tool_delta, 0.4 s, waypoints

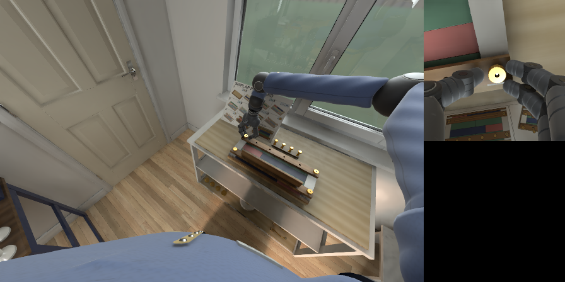R 227 683 628, -1 100 0, -63 -1 78, 27, tips 0 -25 176, 15 25 178, -15 24 178. Base. Camera 1515, 0 76 65, 100 0 0

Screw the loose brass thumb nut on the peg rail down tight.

R497501500500500408501t500500500i500500500m500500500 B500500500
